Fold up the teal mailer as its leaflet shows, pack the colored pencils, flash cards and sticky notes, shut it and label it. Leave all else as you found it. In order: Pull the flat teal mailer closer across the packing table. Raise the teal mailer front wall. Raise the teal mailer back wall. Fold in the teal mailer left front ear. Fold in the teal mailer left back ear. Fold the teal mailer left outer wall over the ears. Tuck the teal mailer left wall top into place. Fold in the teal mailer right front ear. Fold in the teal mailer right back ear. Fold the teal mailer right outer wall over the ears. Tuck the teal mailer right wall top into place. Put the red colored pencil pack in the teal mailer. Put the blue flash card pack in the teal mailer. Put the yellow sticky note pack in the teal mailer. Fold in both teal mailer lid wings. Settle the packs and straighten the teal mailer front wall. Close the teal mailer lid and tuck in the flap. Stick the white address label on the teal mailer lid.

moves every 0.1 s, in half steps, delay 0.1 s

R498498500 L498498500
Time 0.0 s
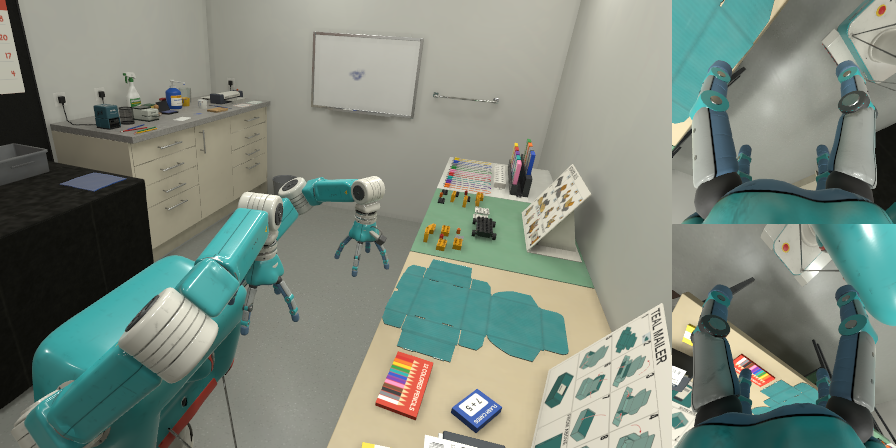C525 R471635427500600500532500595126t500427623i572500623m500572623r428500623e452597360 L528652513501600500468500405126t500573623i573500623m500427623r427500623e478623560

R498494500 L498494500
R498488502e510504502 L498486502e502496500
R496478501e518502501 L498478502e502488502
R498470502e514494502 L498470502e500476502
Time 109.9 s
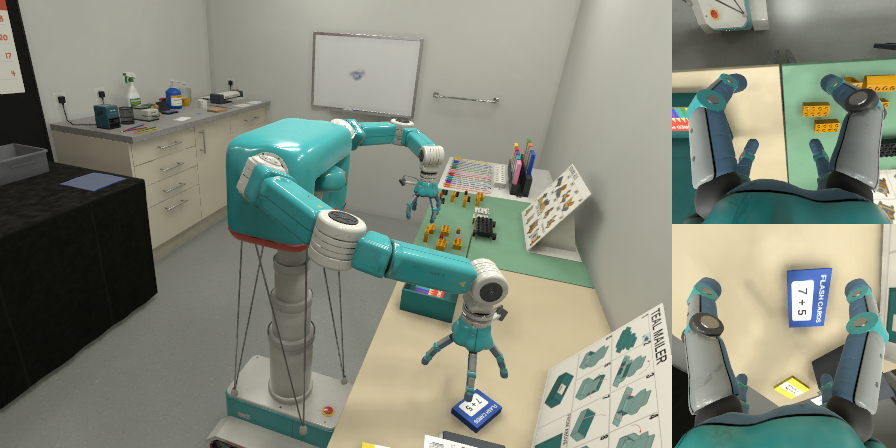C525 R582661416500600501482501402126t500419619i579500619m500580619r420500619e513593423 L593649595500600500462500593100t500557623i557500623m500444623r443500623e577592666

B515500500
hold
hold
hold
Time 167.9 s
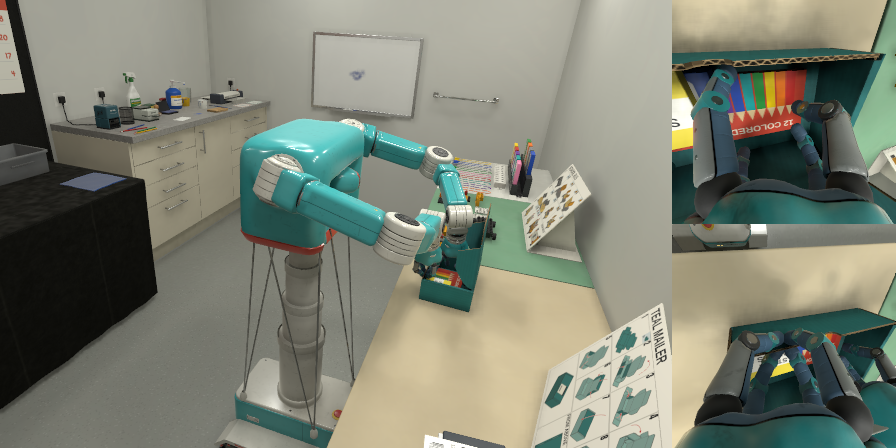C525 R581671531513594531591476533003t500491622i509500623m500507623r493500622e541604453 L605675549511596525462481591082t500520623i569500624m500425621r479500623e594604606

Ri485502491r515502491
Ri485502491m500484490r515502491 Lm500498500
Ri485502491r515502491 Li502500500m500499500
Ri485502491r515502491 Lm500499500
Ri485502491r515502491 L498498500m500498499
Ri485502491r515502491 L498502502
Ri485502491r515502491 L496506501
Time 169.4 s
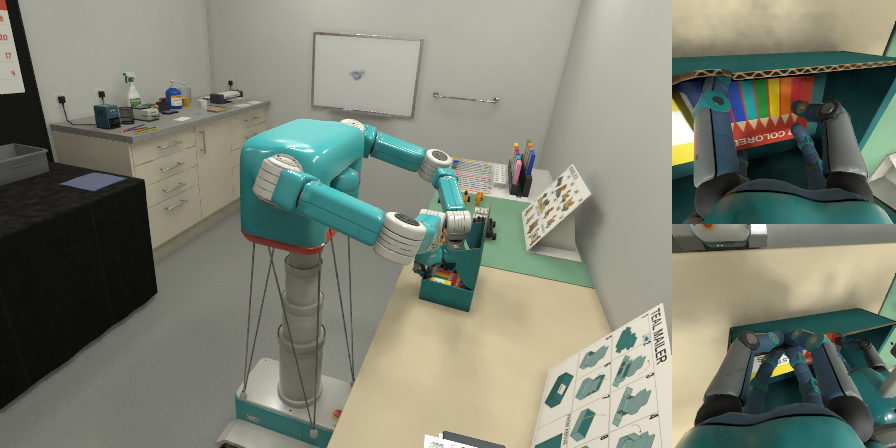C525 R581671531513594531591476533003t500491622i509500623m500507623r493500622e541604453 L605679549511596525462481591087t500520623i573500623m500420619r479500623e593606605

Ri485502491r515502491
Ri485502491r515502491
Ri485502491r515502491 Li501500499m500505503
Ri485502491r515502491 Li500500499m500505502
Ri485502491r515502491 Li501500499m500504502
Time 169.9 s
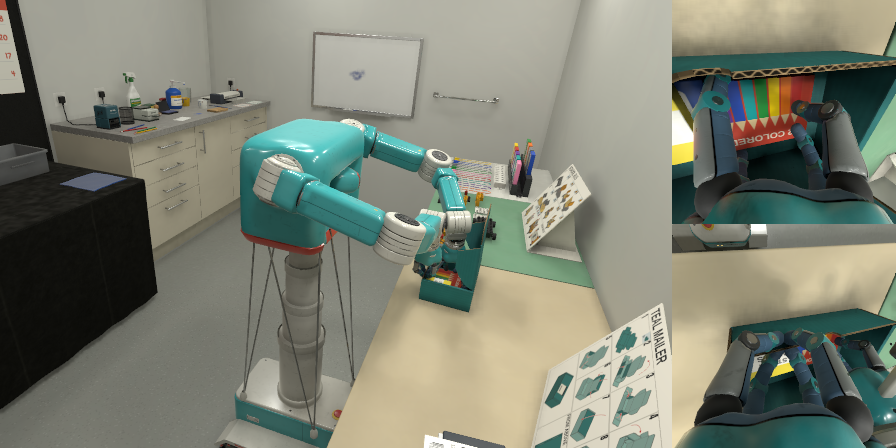C525 R581671531513594531591476533003t500491622i509500623m500507623r493500622e541604453 L605679549511596525462481591084t500520623i573500623m500422621r479500623e593606605

Ri485502491r515502491 Li499500500
Ri485502491r515502491 Lm500502501
Ri485502491r515502491
Ri485502491r515502491
Ri485502491r515502491 Lm500501500
Ri485502491r515502491
Ri485502491r515502491 Lm500501500
Ri485502491r515502491 Lm500502500
Ri485502491r515502491
Ri485502491r515502491 Lm500502500
Ri485502491r515502491 Lm500504501
Ri485502491r515502491 Lm500505502
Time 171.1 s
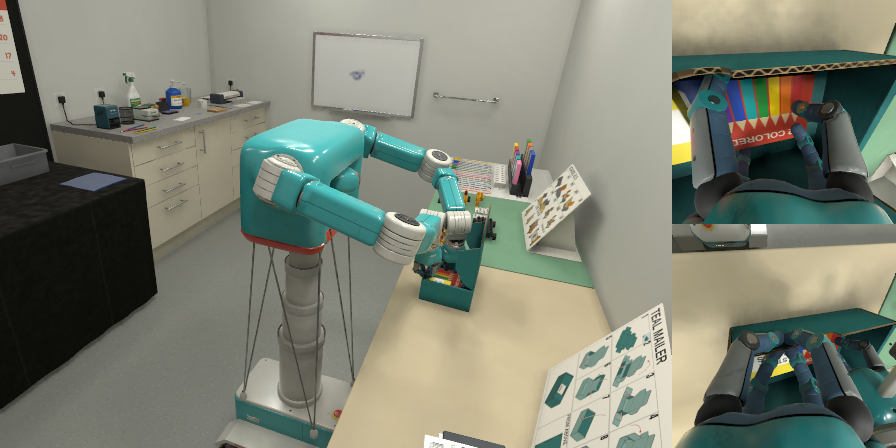C525 R581671531513594531591476533003t500491622i509500623m500507623r493500622e541604453 L605679549511596525462481591079t500520623i573500623m500427622r479500623e593606605

Ri485502491r515502491 L500496500i499500501
Ri485502491r515502491 L504496499i497500502
Ri485502491r515502491 L504496499i497500502m500503501
Ri485502491r515502491 L506496499
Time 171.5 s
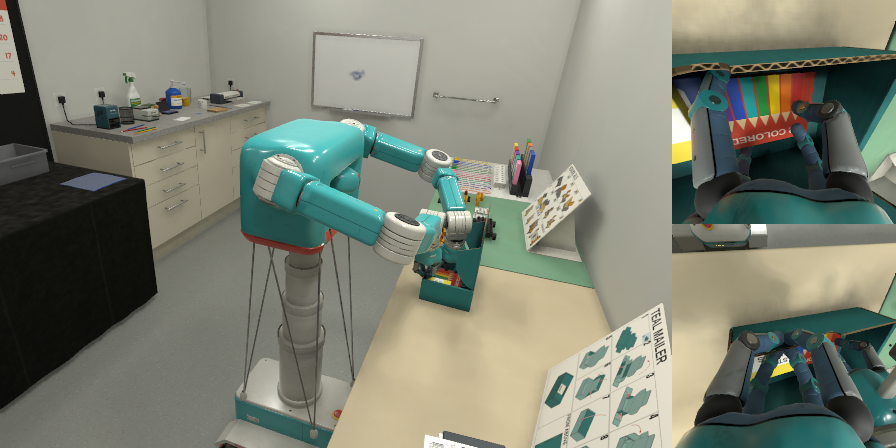C525 R581671531513594531591476533003t500491622i509500623m500507623r493500622e541604453 L606679549511596525462481591077t500520623i573500623m500430623r479500623e593606605

Ri485502491r515502491 L508496499
Ri485502491r515502491 L510498502
Ri485503491r515502491 L511498504
Ri485503491r515502491 L513496504
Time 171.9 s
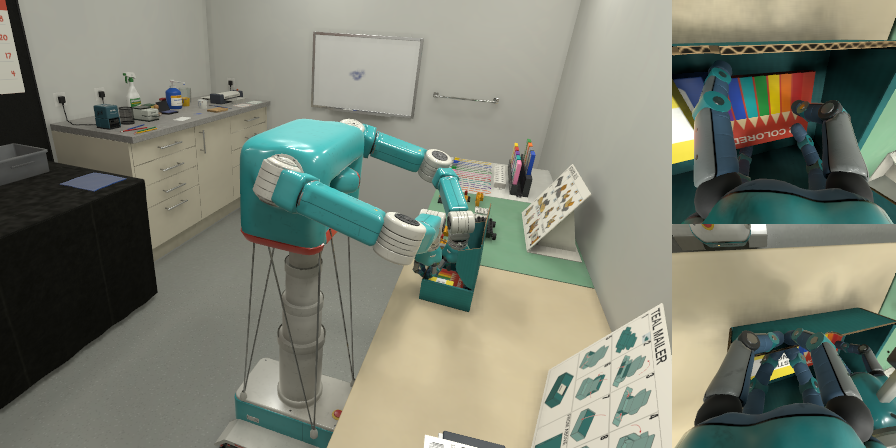C525 R581671531513594531591476533003t500491622i509500623m500507623r493500622e541604453 L608679549511596525463481591077t500520623i573500623m500430623r479500623e593606604

Ri485503491r515503491 L513496504
Ri485503491r515503491 L511498504
Ri485503491r515503491 L508498503
Ri485503491r515503491 L504496503
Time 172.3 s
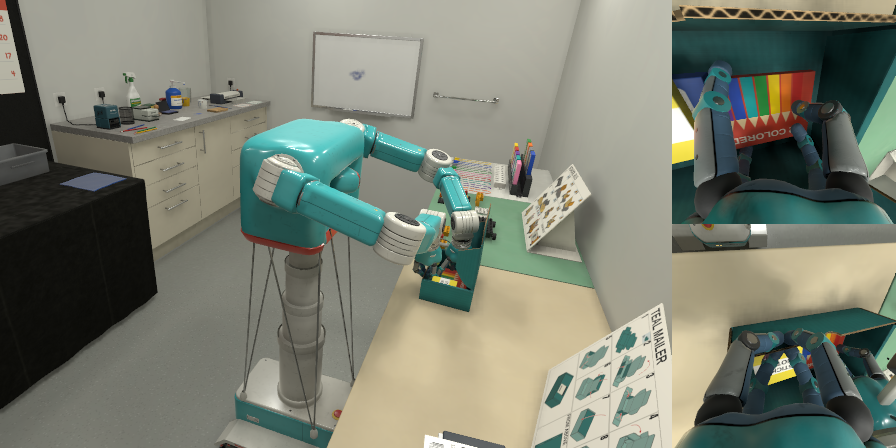C525 R581671531513594531591476533003t500491622i509500623m500507623r493500622e541604453 L611679549511596525462481591077t500520623i573500623m500430623r479500623e593606605

Ri485503490r515503490
Ri485503491r515503491
Ri485503491r515503491
Ri485503491r515503491 Li503500499m500496499
Ri485503491r515503491 Li505500498
Ri485503491r515503491 Li505500497m500495498
Ri485503491r515503491 Li502500498m500496498
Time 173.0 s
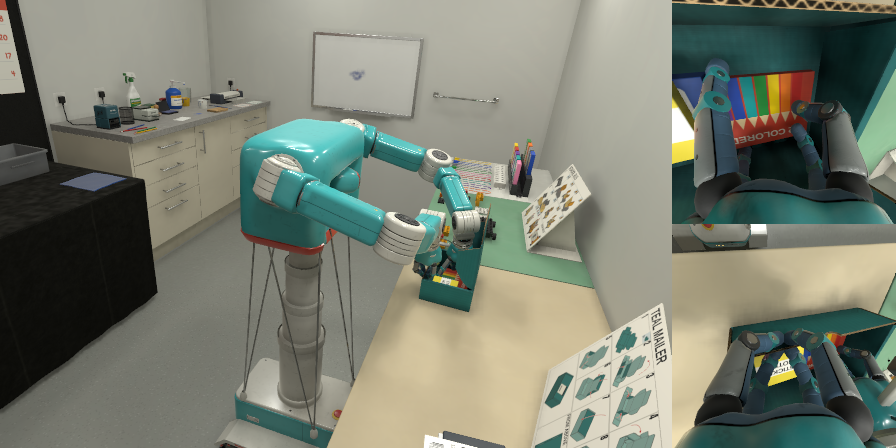C525 R581671531513594531591476533003t500491622i509500623m500507623r493500622e541604453 L611679550511596525462481591080t500520623i577500622m500427622r479500623e593606605

Ri485503491r515503491 Li500500499m500498499
Ri485503491r515503491 Li499500500
Ri485503491r515503491 Li499500501m500500501
Ri485503491r515503491
Ri485503491r515503491
Ri485503491r515503491
Ri485503491r515503491
Ri485503491r515503491
Ri485503491r515503491
Ri485503491r515503491
Ri485503491r515503491 L498488502
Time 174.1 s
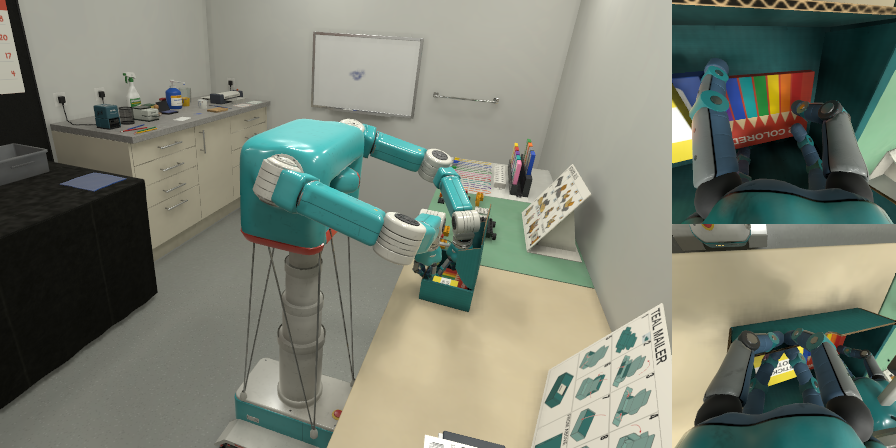C525 R581671531513594531591476533003t500491622i509500623m500507623r493500622e541604453 L611679550511596525462481591082t500520623i576500622m500424622r479500623e593606605

Ri485503491r515503491 L498476502
Ri485503491r515503491 L498464502
Ri485503491r515503491 L494452501
Ri485503491r515503491 L485434504495500503500
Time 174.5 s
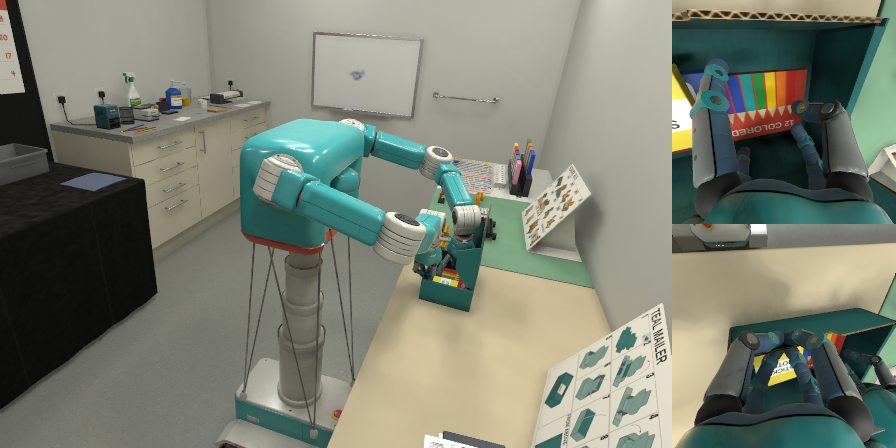C525 R581671531513594531591476533003t500491622i509500623m500507623r493500622e541604453 L611674550511596525462481591082t500520623i576500622m500424622r479500623e594604606

Ri485503491r515503491 L475422506491500505500e511456532
Ri485503491r515503491 L472422507489500504500
Ri485503491r515503491 L477434506491500505500
Ri485503491r515503491 L487464504
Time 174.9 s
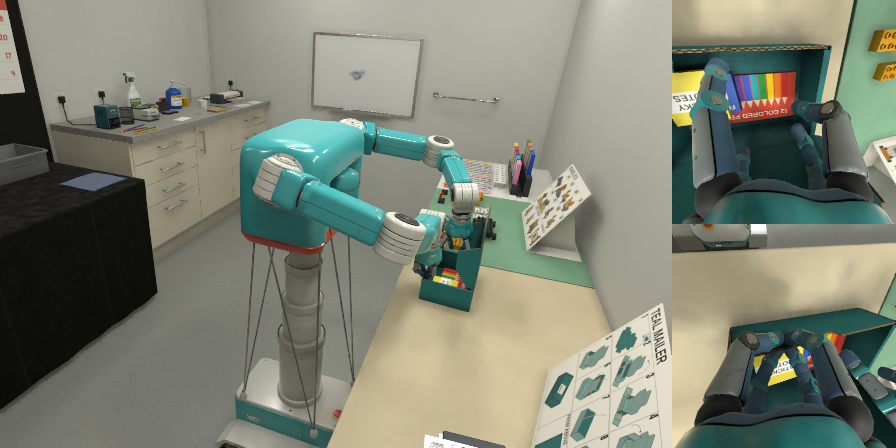C525 R581671531513594531591476533003t500491622i509500623m500507623r493500622e541604453 L605657551508598518463486592082t500520623i576500622m500424622r479500623e596594613

Ri485503491r515503491
Ri485503491r515503491
Ri485503491r515503491 L498498500
Ri485503491r515503491 L496492501i493500501m500507501
Ri485503491r515503491 L489468504495500503500i485500501m500515501
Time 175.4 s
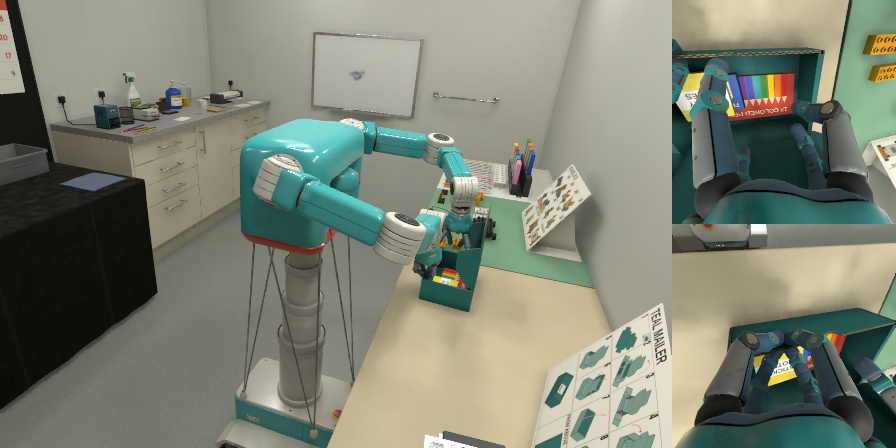C525 R581671531513594531591476533003t500491622i509500623m500507623r493500622e541604453 L605655551508598518463486592081t500520623i574500623m500426622r479500623e596593614

Ri485503491r515503491 L482440509489498504500
Ri485503491r515503491 L478420512485498505500i489500500m500512500
Ri485503491r515503491 L477410514484500507500i489500500m500511500
R494496499i485503491r515503491 L481414515483500507500i489500500m500512500
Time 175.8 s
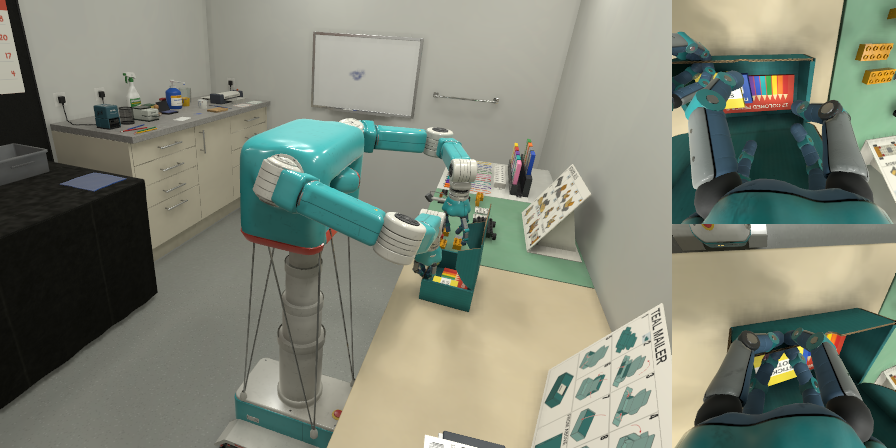C525 R581671531513594531591476533003t500491622i509500623m500507623r493500622e541604453 L601639554503600508463494593064t500520623i558500623m500442623r479500623e597586622

R489496494i485503491r515503491 L487424514480500509500i489500500m500512500
R480498488i485503491r515503491 L499442520476500510500i489500500m500512500
R472498483i485503491r515503491 L507456530474500510500i489500500m500512500
R465498478i485503491r515503491 L510470536472500511500i489500500m500512500
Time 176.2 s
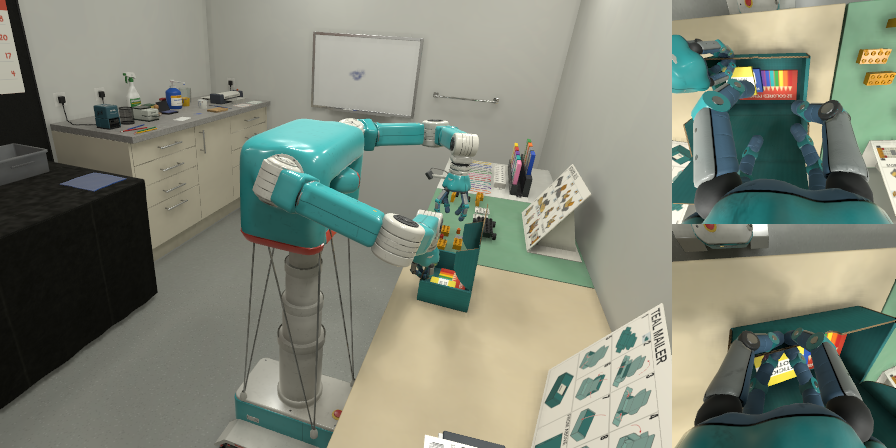C525 R578671530513594531591476533002t500491622i509500623m500507623r493500622e540604451 L600627557497600493463505593052t500520623i547500623m500455623r479500623e595583631

R462498475t500508496i485503491r515503491 L512478539472500511500i488500500m500512500
R462498475i485503491r515503490 L511486530472500511500i488500500m500512500e477506565
R463498477i485503491r515503490 L509492520472500511500i487500500m500512500
R465496478i485503490r515503490 L509496506472500509500i487500500m500512500
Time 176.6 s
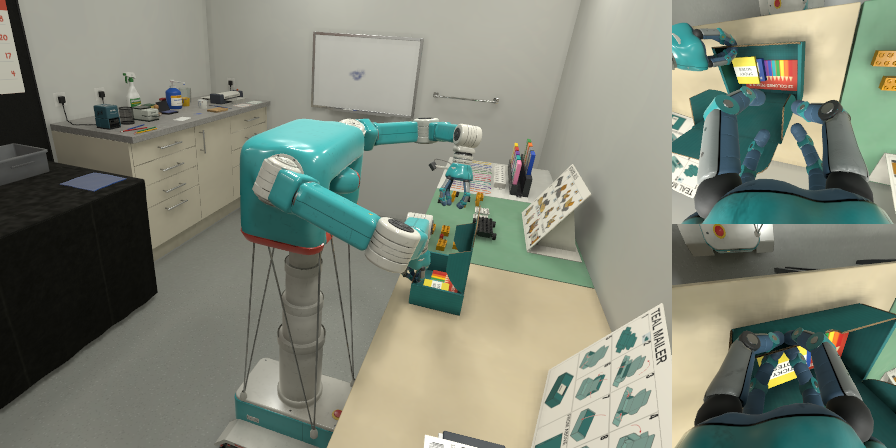C525 R570671524514594531591476533002t500492622i509500623m500507623r493500622e535603443 L603623564488594469462524589037t500520623i532500624m500470623r479500623e590585649

R465496478i485503490r515503490 L513500496472500509500t500499499i495500499m500503499r502500499
R465498478i485503490r515503490 L517500487474500510500t500495498i495500498m500505498r507500497
R465498478i485503491r515503491 L521500483474500510500t500501500i496500500m500504500r501500500
R465496478i485503491r515503491 L521498483476500508500t500498500i495500499m500505499r503500499
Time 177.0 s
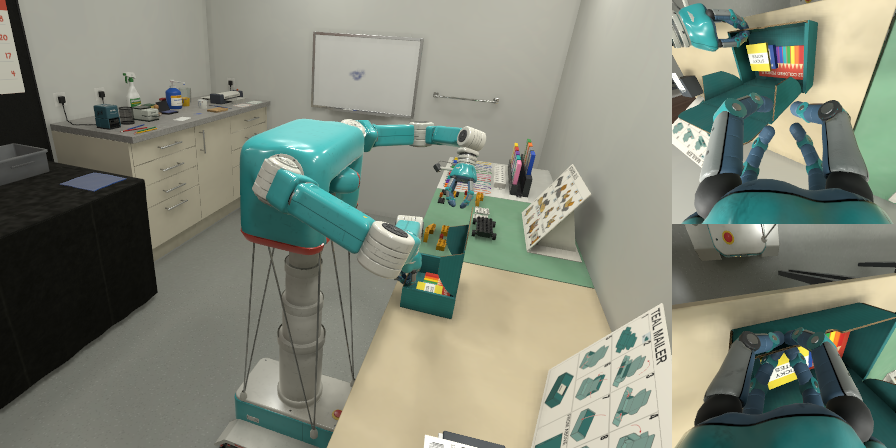C525 R562671519513594531591476533002t500492622i509500622m500507623r493500622e530603437 L606623561481585451460539583027t500518622i524500622m500477622r483500622e588591653

R469496480i485503491r515503491 L519498485481500507500t500495498i489500497m500510497r507500497
R474498483i485503491r515503490 L510498490487500506500t500490495i484500493m500515493r514500493
R480498488i485503491r515503490 L505498495493500503500t500503501i500500501m500500501r496500501
R487496494i485503491r515503490 Lm500495503r491500504
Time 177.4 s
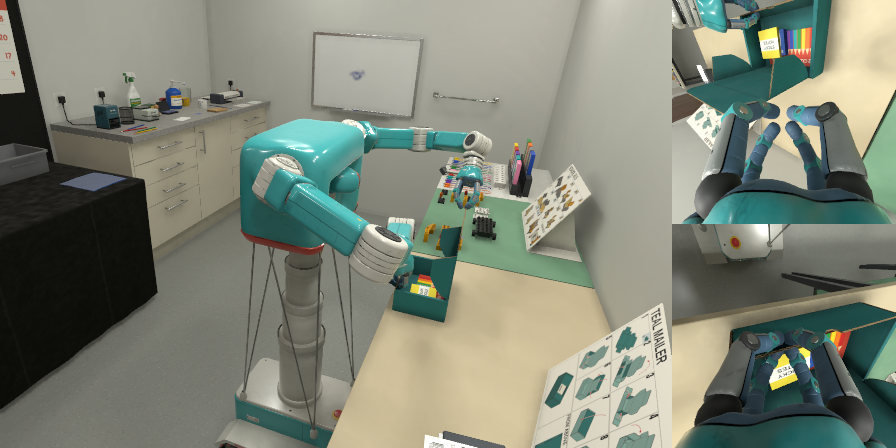C525 R557671515513594531591476533002t500492622i509500622m500507623r492500622e527603433 L610623558477578442458545578011t500512620i512500619m500488619r491500618e588594652

Ri485503491r515503490 L498498500498500500500r489500505
Ri485503491r515503491
Ri485503491r515503491
Rt500506497i488503494m500487493r512503494
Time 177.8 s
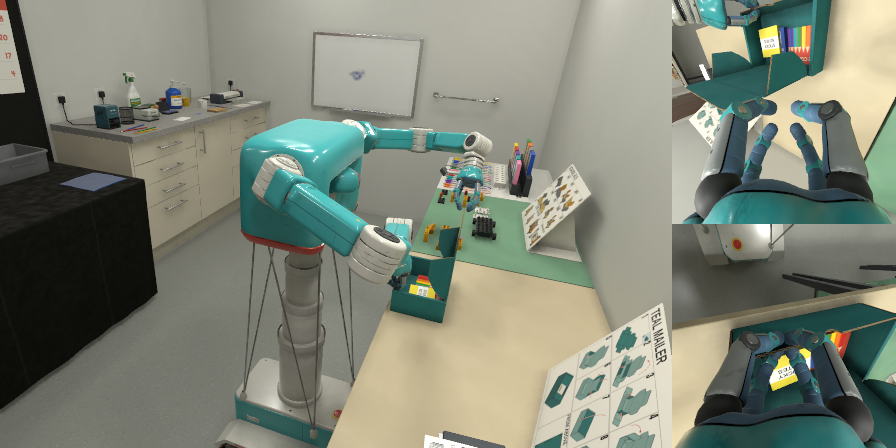C525 R556671515513594531591476533004t500490623i510500623m500508623r491500623e526603432 L609623558477578442458546578026t500520623i520500623m500480623r480500623e588595653

Rt500502499i496501498m500496498r504501498
Rt500499500i501500500m500501500r499500500
Rt500498500i502500500m500502500r498500500
R500498500t500497499i503500499m500503499r497500499
Rt500496499i504500499m500504499r496500499
Rt500490500i510500500m500512500r489500500
Ri511500501
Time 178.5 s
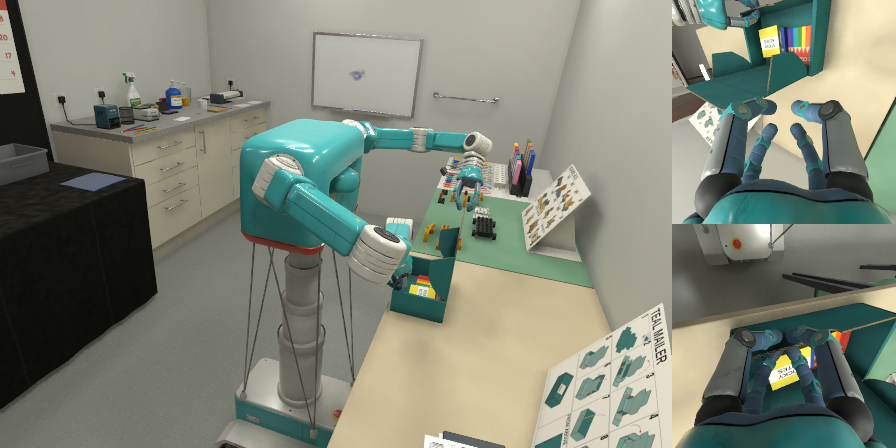C525 R556671515513594531591476533014t500485622i515500622m500512622r487500622e526603432 L610623558477578442458546578026t500520623i520500623m500480623r480500623e588595653

Rt500494501i507500501m500508501r493500501
Ri502500501
Ri499500500m500501500
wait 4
R498498500
R498500500
hold
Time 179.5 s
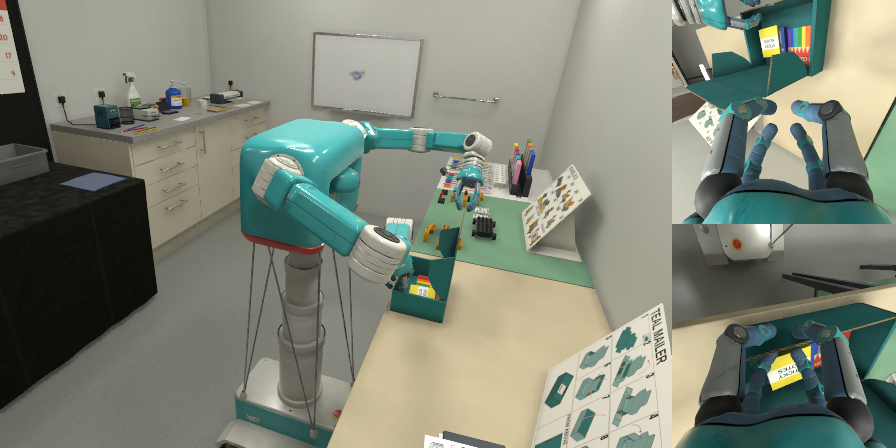C525 R556671515513594531592476533028t500479623i520500623m500520623r480500623e526603432 L610623558477578442458546578026t500520623i520500623m500480623r480500623e588595653

hold
hold
R498476500
R498454498e503466494
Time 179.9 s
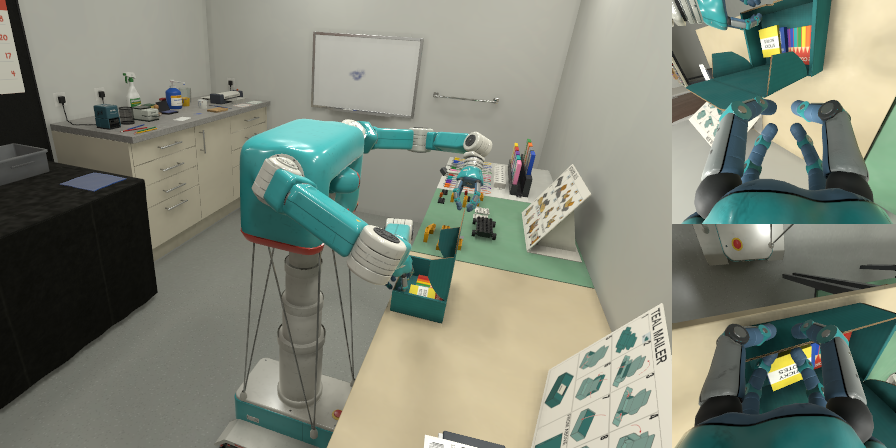C525 R556670515513594531591476533028t500479623i520500623m500520623r480500623e526602432 L610623558477578442458546578026t500520623i520500623m500480623r480500623e588595653

R495442491e498456487
R494434479e487452480
R492424454
R492420432
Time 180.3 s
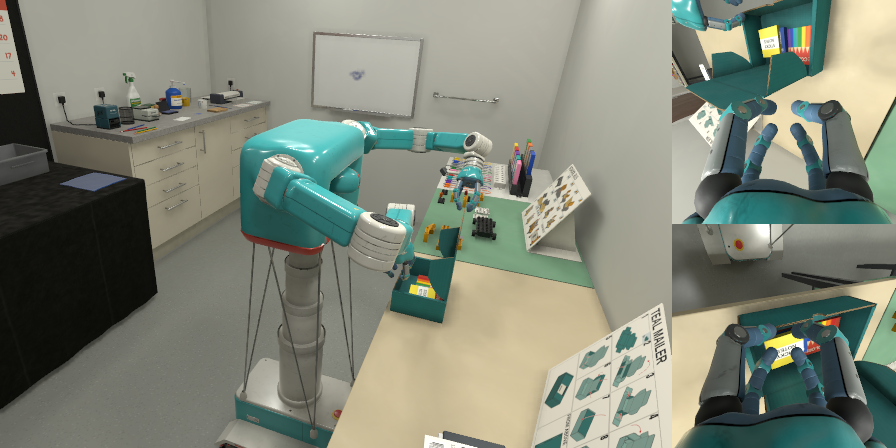C525 R555656509513594531592476532028t500479623i520500623m500520623r480500623e523591427 L610623558477578442458546578026t500520623i520500623m500480623r480500623e588595652

R499422423500502500500
R513428423504508503500 L498496498498500502500
R532432422517528509500 L495492491493498503500
R548436421530552515500 L493486484487496506500
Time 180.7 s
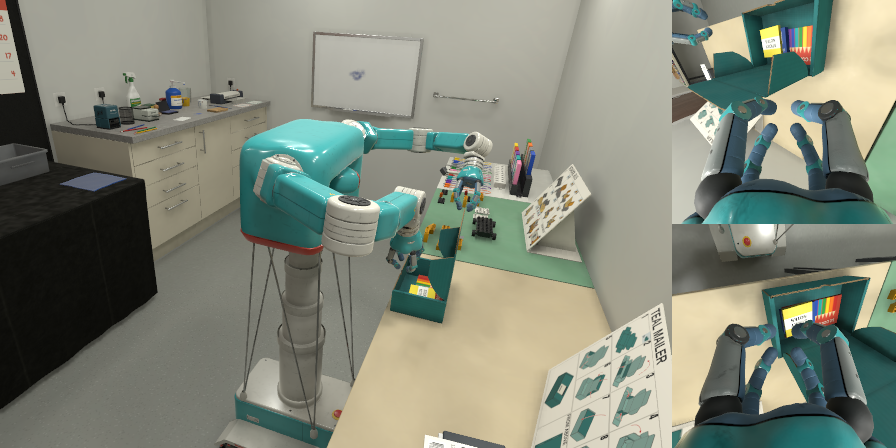C525 R558640492514593535595477522028t500479623i520500623m500520623r480500623e508580417 L609623558476576440457547577026t500520623i520500623m500480623r480500623e588595652

R557442427543570524500 L490482478484496507500
R562448438549578531500 L490484476482498509500
R560452456551574535500e481502493 L492486476483498507500
R557454477552568539500 L494488475486498508500
